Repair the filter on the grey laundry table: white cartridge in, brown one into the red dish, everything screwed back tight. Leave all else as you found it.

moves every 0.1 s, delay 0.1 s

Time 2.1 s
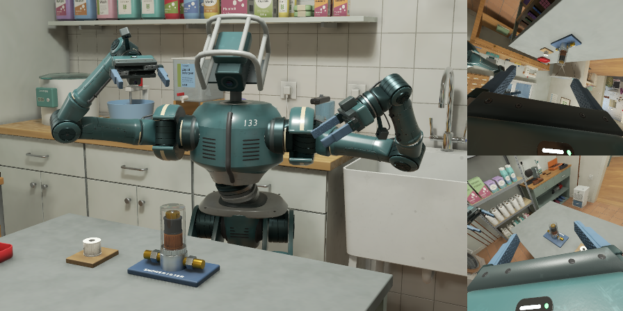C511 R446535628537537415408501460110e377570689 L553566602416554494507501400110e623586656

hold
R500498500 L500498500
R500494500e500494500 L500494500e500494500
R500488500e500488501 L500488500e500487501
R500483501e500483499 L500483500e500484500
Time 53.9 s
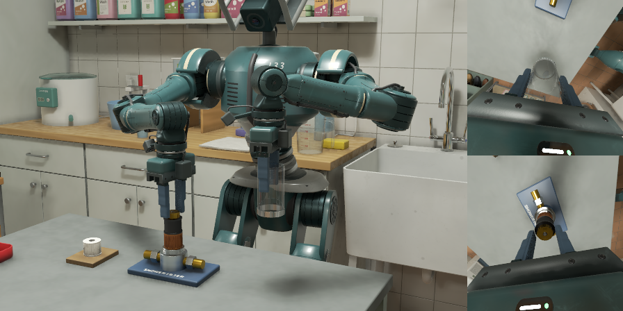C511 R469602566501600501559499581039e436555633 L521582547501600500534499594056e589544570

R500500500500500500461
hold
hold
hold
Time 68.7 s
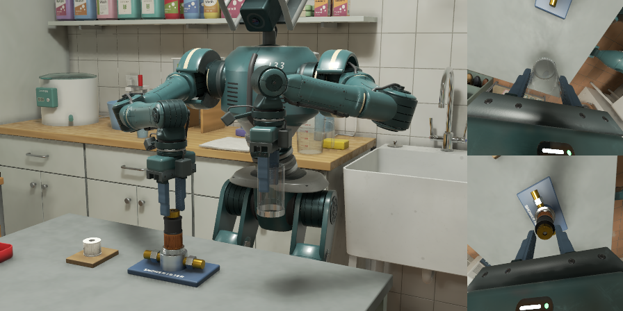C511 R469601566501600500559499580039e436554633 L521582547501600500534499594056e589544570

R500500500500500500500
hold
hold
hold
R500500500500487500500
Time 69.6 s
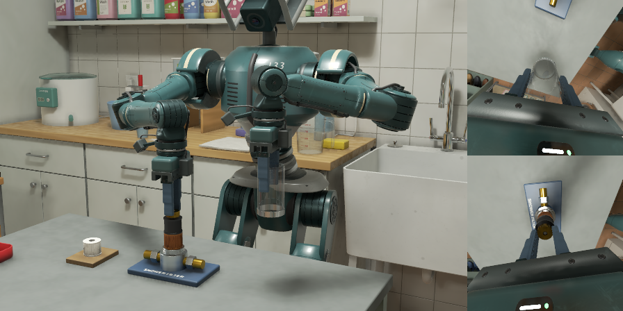C511 R469601566501600500519500598028e436552633 L521582547501600500534499594056e589544570

R500500500500445500500
R500500500500445500500
R500500500500444500500
R500500500500444500500
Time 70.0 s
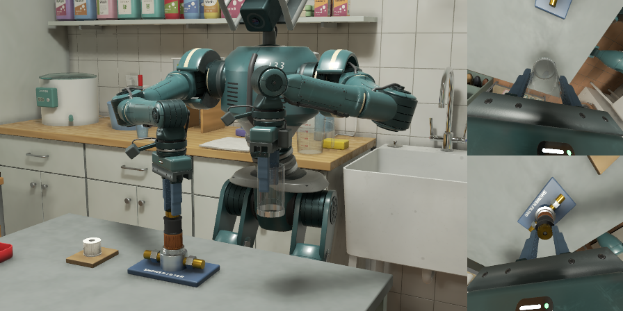C511 R469601566501600500441500581028e435550633 L521582547501600500534499594056e589544570

R500500500500445500500
R500500500500445500500
R500500500500444500500
R500500500500444500500
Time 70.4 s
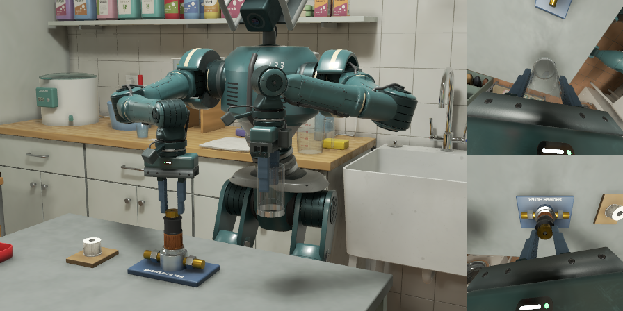C511 R469601566501600501401501510028e435548633 L521582547501600500534499594056e589544570

R500500500500445500500
R500500500500445500500
R500500500500444500500
R500500500500444500500
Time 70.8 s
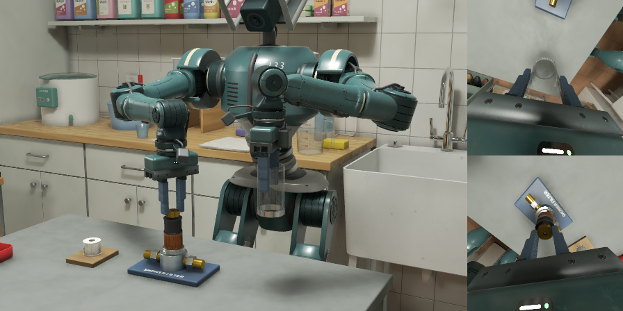C511 R469601566501600501425501433028e435547633 L521582547501600500534499594056e589544570

R500500500500445500500
R500500500500445500500
R500500500500444500500
R500500500500444500500
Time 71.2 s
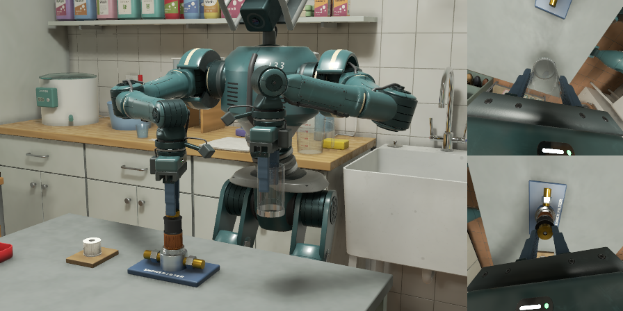C511 R469601566501600501510501400028e434545632 L521582547501600500534499594056e589544570

R500499500500445500500
R500499500500445500500
R500499500500444500500
R500499500500444500500
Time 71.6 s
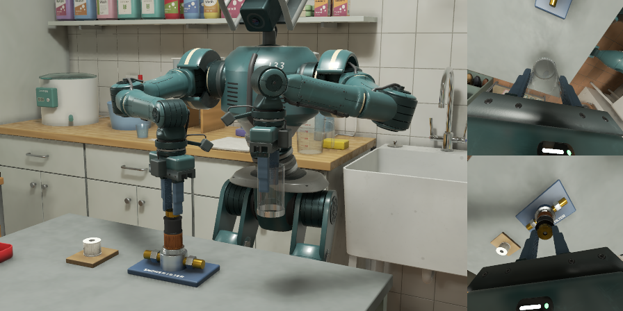C511 R469601566501600501573500432028e434544632 L521582546501600500534499594056e589544570

R500499500500445500500
R500499500500457500500
R500499500500479500500
hold
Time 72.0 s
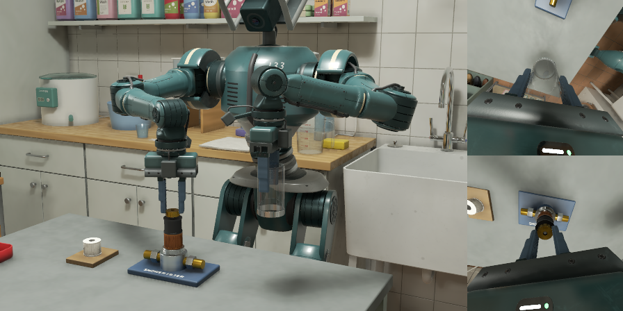C511 R469601566501600501600499502028e434543632 L521582546501600500534499594056e589544570

hold
R500499500500500500511
hold
R500500500
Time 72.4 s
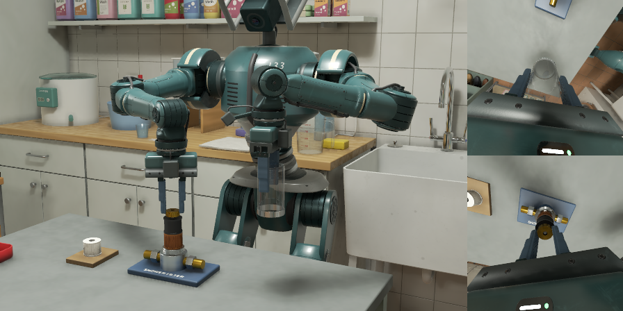C511 R469601566501600501600499506037e434543632 L521582546501600500534499594056e589544570

hold
R500501500500504500500
R500500500500523500500
R500500500500543500500
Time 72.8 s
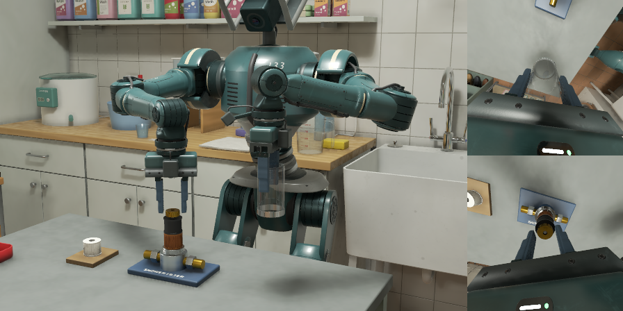C511 R469601566501600501600499500039e434543632 L521582547501600500534499594056e589544570

R500500501500553500500e499506502
R500500501500555500500
R500500500500556500500
R500500499500556500500
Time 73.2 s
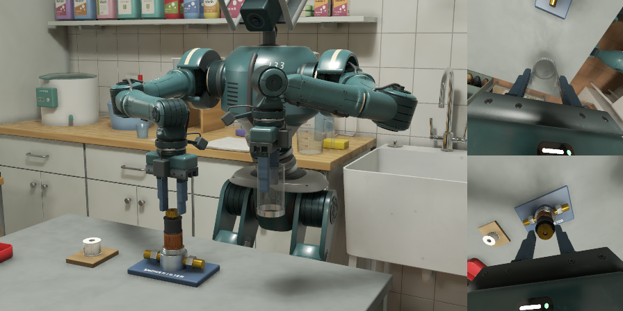C511 R469601566500600501571500429039e434545632 L521582547501600500534499594056e589544570

R500500500500555500500
R500500500500555500500
R500500500500555500500
R500500500500556500500
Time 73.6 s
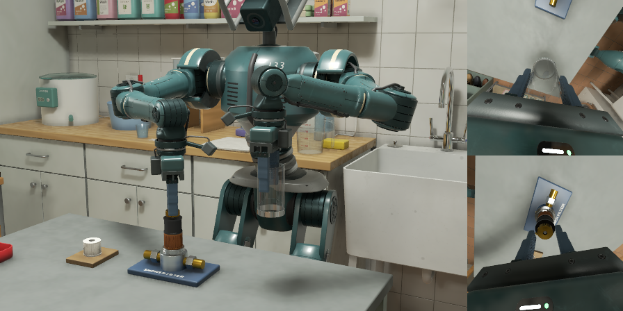C511 R469601566501600501495501400039e434546632 L521582547501600500534499594056e589544570

R500500500500556500500
R500500500500555500500
R500500501500555500500
R500500501500555500500
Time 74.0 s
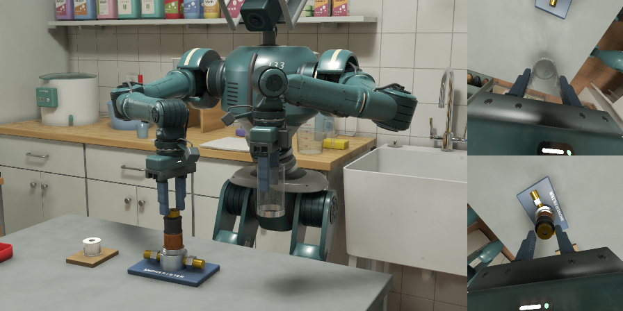C511 R469601566501600501423501437039e434547633 L521582547501600500534499594056e589544570

R500500500500555500500
R500500500500556500500
R500500500500556500500
R500500500500555500500
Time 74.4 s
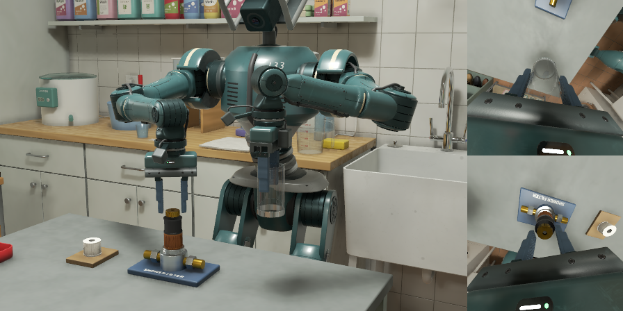C511 R469601566501600501400501504039e434548633 L521582547501600500534499594056e589544570

R500500500500555500500
R500500500500555500500e502508500
R500500500501556500500
R501501500501556500500
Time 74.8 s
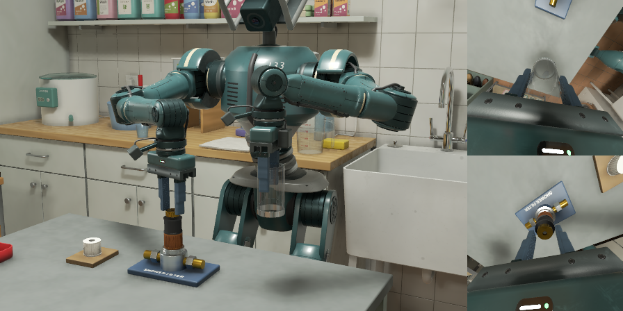C511 R469601566501600500444500583039e435551633 L521582547501600500534499594056e589544570

R500500500500555501500
R500500500500555501500
R500500500500555500500
R500500500500552500500
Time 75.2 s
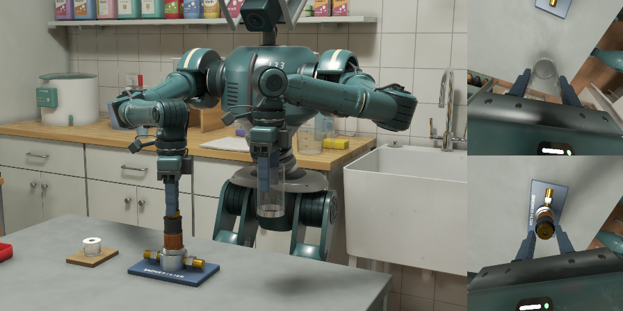C511 R469601566500600501524499597039e436553633 L521582547501600500534499594056e589544570

R500500500500533500500
hold
hold
R500500500500500500461
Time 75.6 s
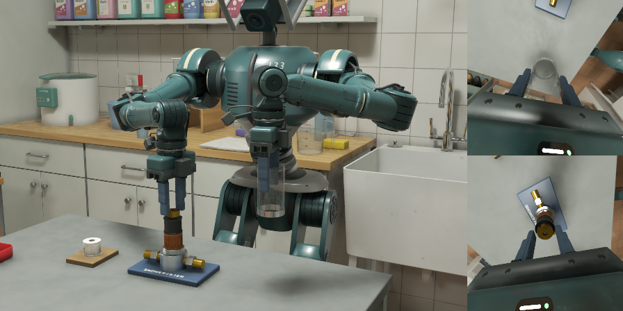C511 R469601566501600501559499580039e436553633 L521582547501600500534499594056e589544570

hold
hold
hold
R500500501500496500500
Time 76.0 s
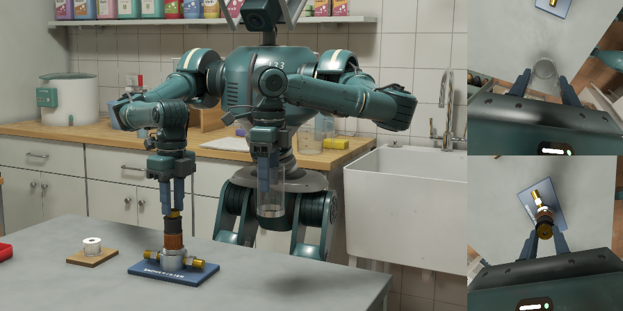C511 R469601566501600501560499580029e436553633 L521582546501600500534499594056e589544570

R500500500500477500500
R500499500500456500500
R500499500500446500500
R500499500500445500500
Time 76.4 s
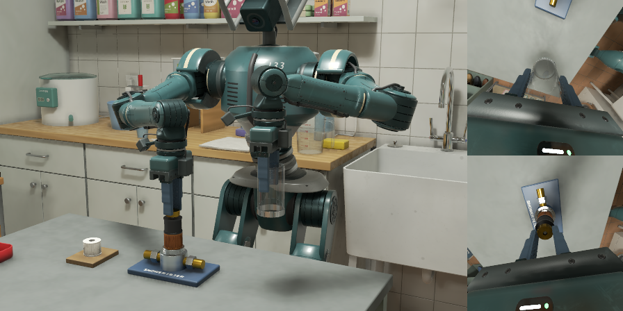C511 R469601566501600501519499598029e436552633 L521582547501600500534499594056e589544570

R500499500500445500500
R500498500500445500500
R500498500500444500500
R500498500500444500500
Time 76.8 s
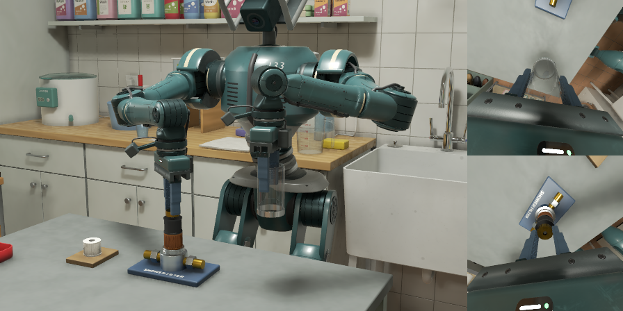C511 R469601566501600501441500581029e435549633 L521582546501600500534499594056e589544570

R500498500500445500500
R500497500500445500500
R500497500500445500500
R500497500500444500500
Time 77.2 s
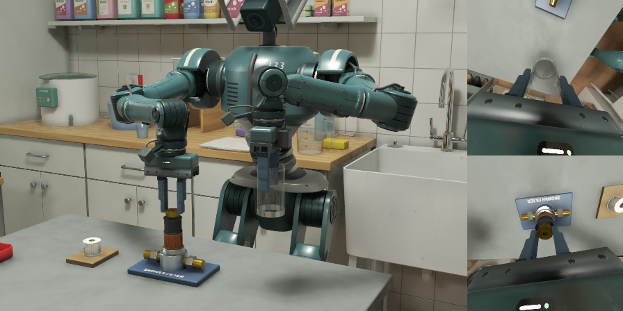C511 R469601566501600501401500511029e435548633 L521582546501600500534499594056e589544570

R500497500500444500500
R500497500500445500500
R500496500500445500500
R500496500500445500500
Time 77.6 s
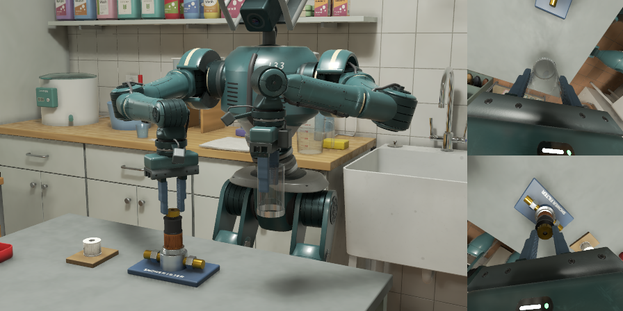C511 R469601566500600501419501442029e435546632 L521582546501600500534499594056e589544570

R500496500500445500500
R500496500500444499500
R500495500500444499500
R500500501500449500500
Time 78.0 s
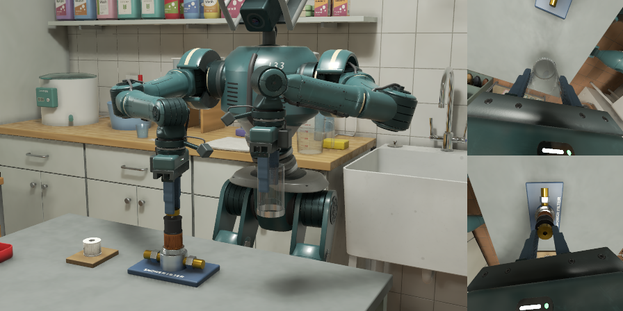C511 R469600566501600501488501401029e434545632 L521582546501600500534499594056e589544570

R500501500500468500500
R500500500500488500500
hold
hold
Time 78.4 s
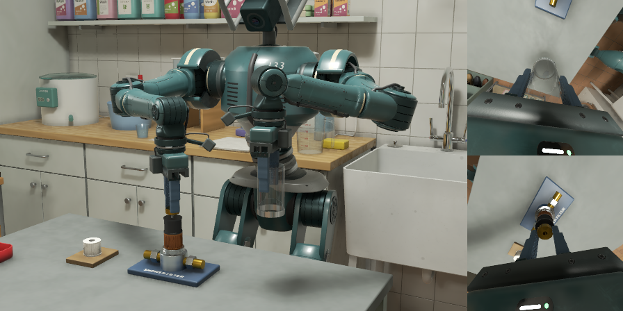C511 R469599566501600501537500407029e434544632 L521582547501600500534499594056e589544570

hold
hold
R500501500
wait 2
R500500501
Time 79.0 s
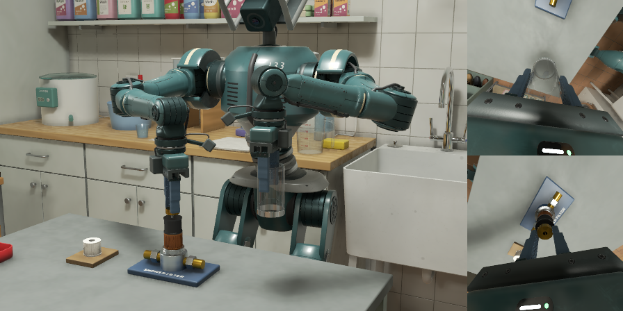C511 R469600566501600501537500407029e434544632 L521582546501600500534499594056e589544570

hold
hold
R500493500
R500487502500502500500
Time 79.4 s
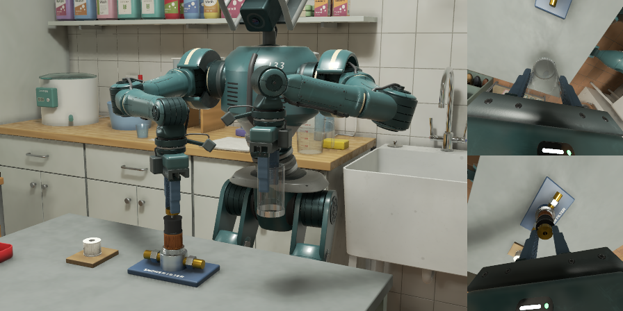C511 R469600566501600501537500407029e434544633 L521582546501600500534499594056e589544570

R499485511500507500500
R499489523500512500500e482501512
R498495538500515500500
R498503549501517500500
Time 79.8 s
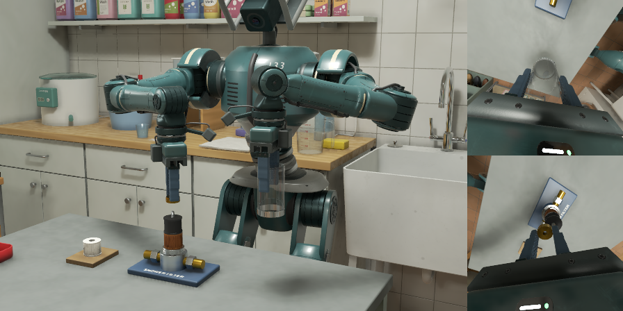C511 R469594573501600500525500403029e430543635 L521582546501600500534499594056e589544570

R498509550501518500500
R498514546501518500500
R498522538501519499500
R499531529501519499500
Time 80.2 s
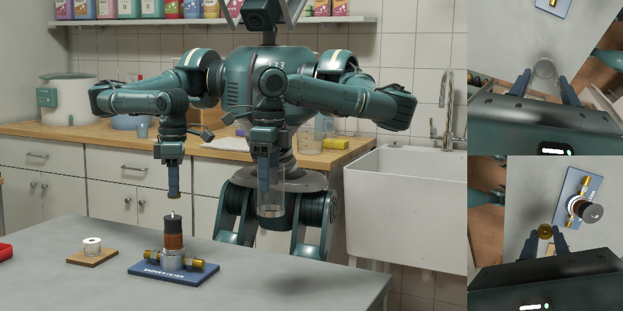C511 R467599593500600500498500400029e417546647 L521582547501600500534499594056e589544570

R499540518501519500500
R499546510500518500500
R500550504500518500500
R500550501500517500500
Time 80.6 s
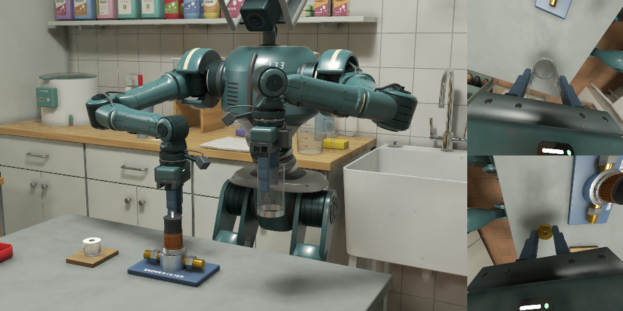C511 R467620600501600501467501406029e414558654 L521582547501600500534499594056e589544570

R500541500500513500500
R500530500499509501500
R500519500499505501500
R500511500500502500500
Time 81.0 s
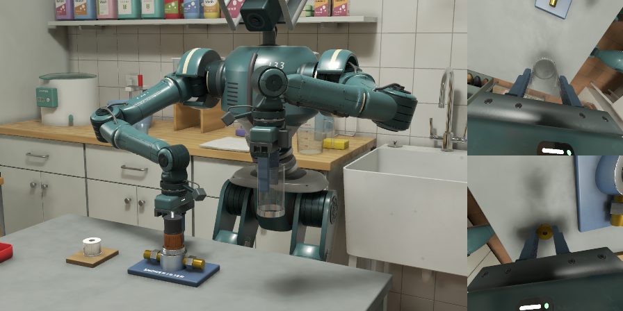C511 R467634601500600501453501412029e417565655 L521582547501600500534499594056e589544570

R500505500
R500503500
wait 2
R500503500500500500517
hold
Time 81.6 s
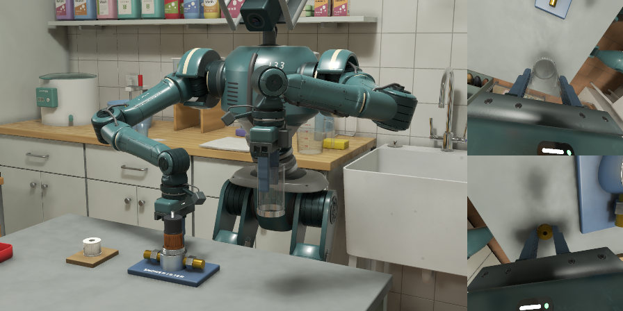C511 R467634600500600501452501412029e417565655 L521582547501600500534499594056e589544570

R500502500
hold
R500498500
R500493500
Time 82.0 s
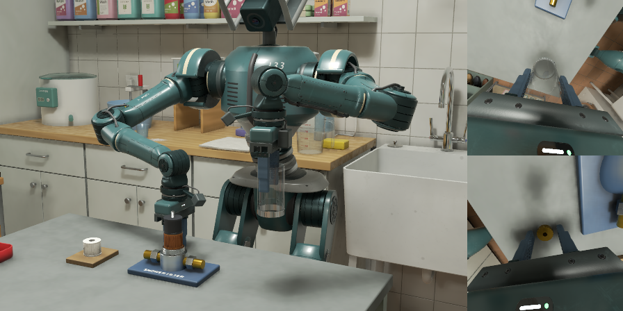C511 R467635601500600501452501412046e417566655 L521582547501600500534499594056e589544570

R500487500
R500480499497503498500
R501475498493506496500
R501472495490509494500
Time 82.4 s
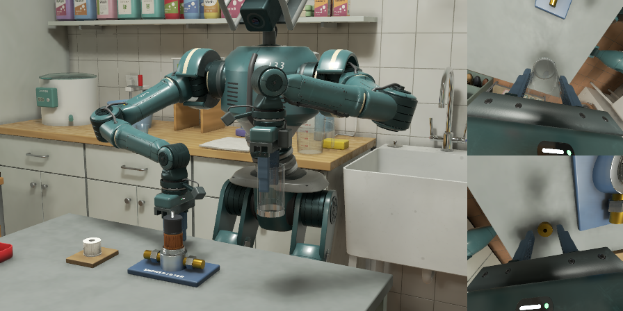C511 R467628600502600497450499414046e414563657 L521582546501600500534499594056e589544570

R501469491488511493520
R500469487488511493500
R500473484488511493500
R500479484488510491500
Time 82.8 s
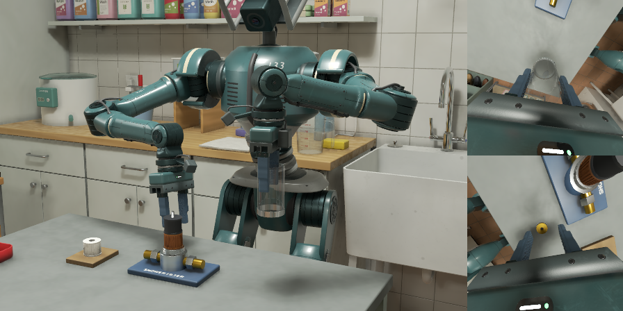C511 R467615596511597479436490423061e409560663 L521582547501600500534499594056e589544570

R501485485489509490500
R500488484489509489500
R500488482489510489500
R499486479489510489500
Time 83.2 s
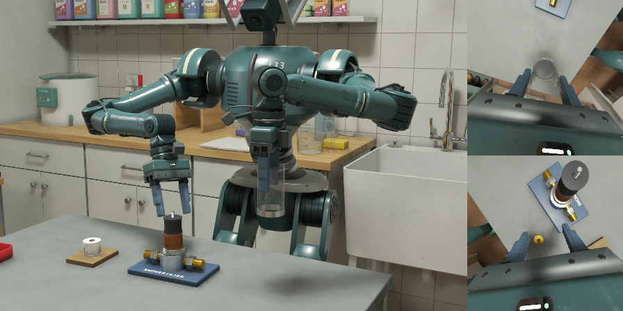C511 R467609589521590461424490436066e407562668 L521582547501600500534499594056e589544570

R500484477489509489500
R499483475489509489500
R499484475490509489500
R499485477490509490500
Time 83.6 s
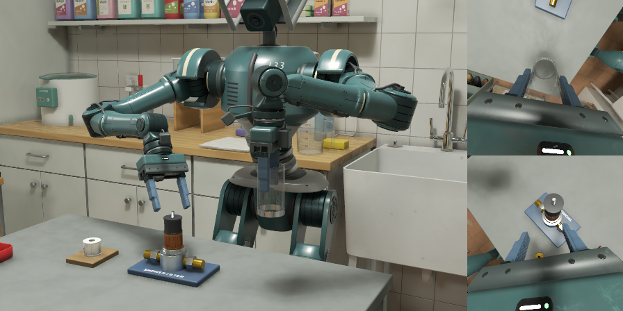C511 R467602580527580446415493447066e407564670 L521582547501600500534499594056e589544570

R499486480491508491500
R499490486493506494500
R499494491496504496500
hold
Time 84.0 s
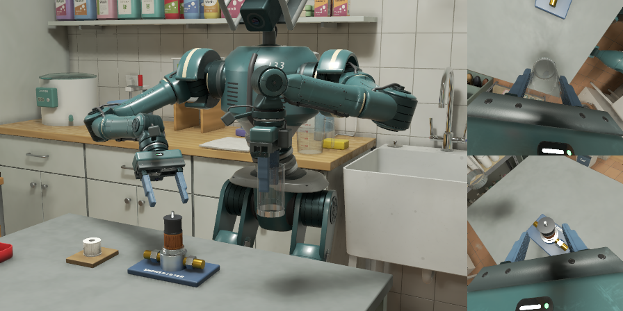C511 R467596571530568433409499459066e409567670 L521582547501600500534499594056e589544570

hold
R500500500
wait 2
R501504498
R503509495
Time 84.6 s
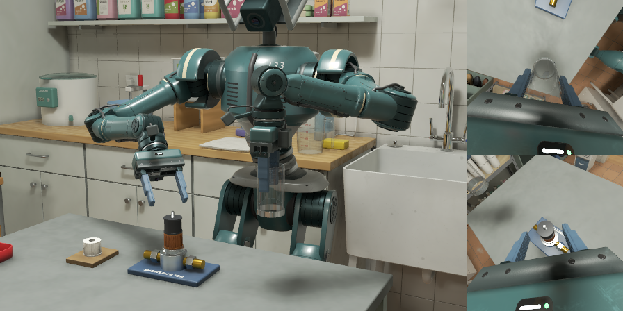C511 R467596570530567432409500460066e409567670 L521582547501600500534499594056e589544570

R505516491
R506521487e508507490
R506522487
R505518489
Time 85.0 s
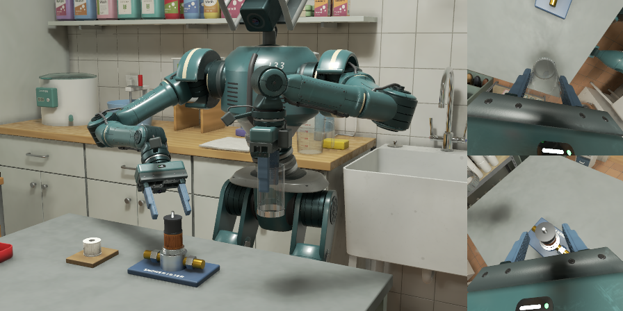C511 R469605565530567432409500459066e413571666 L521582546501600500534499594056e589544570

R504513492
R502508495
hold
hold
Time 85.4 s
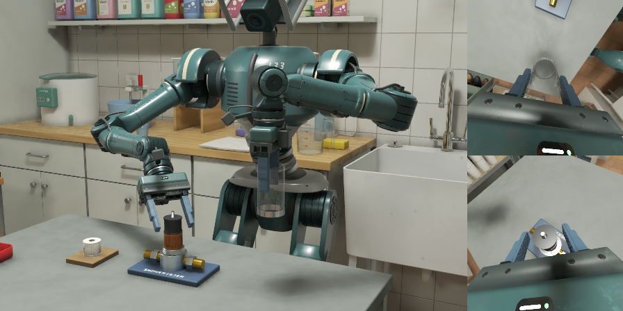C511 R471609562530567432409500459066e415573664 L521582546501600500534499594056e589544570

R500500500500500500495
R500500500
hold
R500500500499500500495
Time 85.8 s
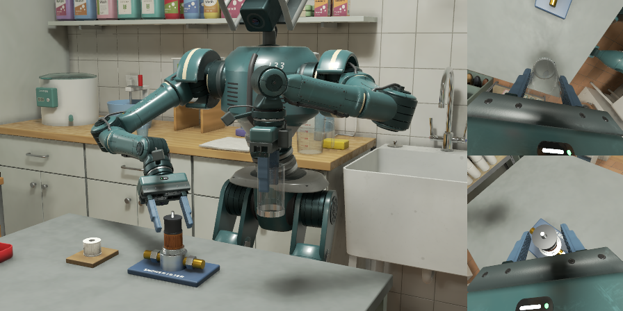C511 R471609562530567432409500459061e415573664 L521582547501600500534499594056e589544570

hold
R500500500500500500495
hold
R500500500500500500495
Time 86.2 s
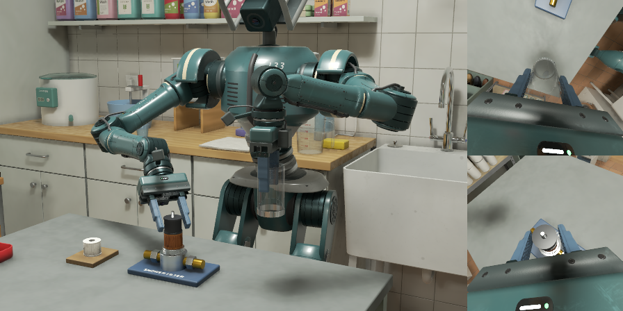C511 R471609562530566432409500459051e415573664 L521582547501600500534499594056e589544570

hold
R500500501500500500495
hold
R500500500500500500495
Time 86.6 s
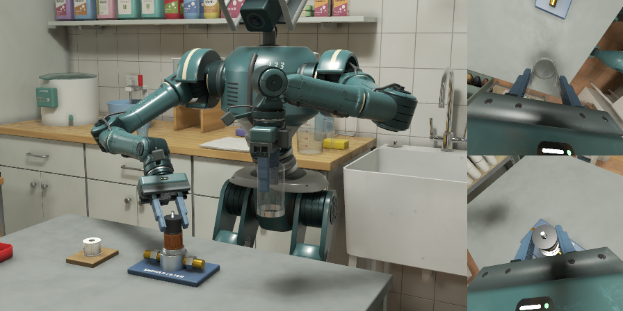C511 R471609562530566432409500459041e415573664 L521582547501600500534499594056e589544570

hold
hold
R500500500500500500505
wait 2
R500494500
R500487500
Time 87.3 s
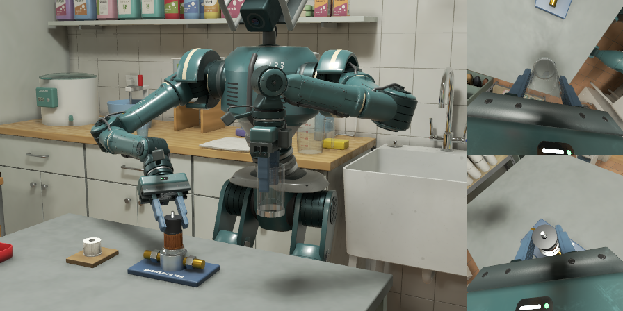C511 R471608562530567432409500459040e414573664 L521582547501600500534499594056e589544570

R500477500
R501471501
R503469503500499500500
R507471509500498500500
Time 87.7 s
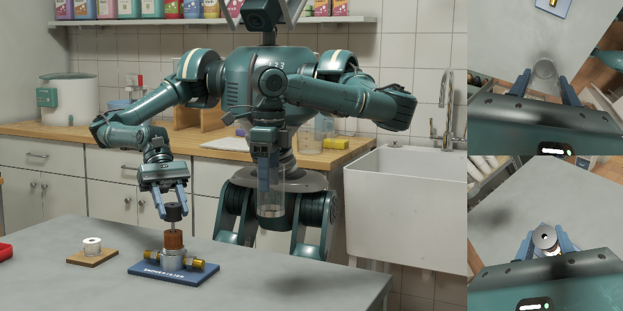C511 R471600563530566432409500459040e413570663 L521582546501600500534499594056e589544570

R518483523501496500500
R525497535501495500500e494500511
R529508540500494500500e495506515
R529513539500494500500e498510515
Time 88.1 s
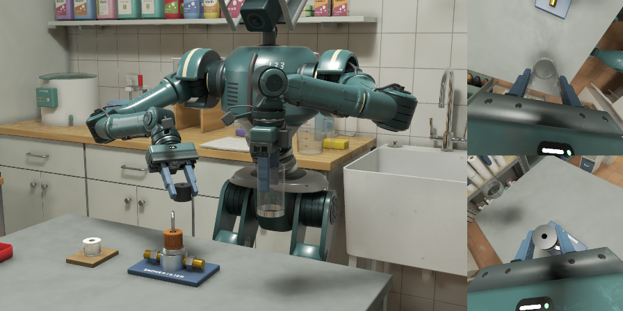C511 R479593574534567434411500454040e410568667 L521582547501600500534499594056e589544570

R525525533500494500500e501515515
R518538524500494500500
R510547513500493500500
R504550505500494500500
